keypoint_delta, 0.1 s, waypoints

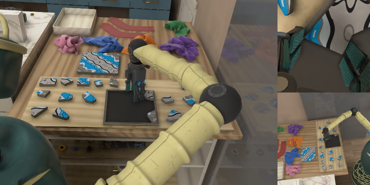R 30 757 993, -1 100 0, 46 0 -89, 73. Base. Camera 1615, 4 60 80, 100 -6 0

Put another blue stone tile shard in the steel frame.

R495480505503500496497500504 B500500500
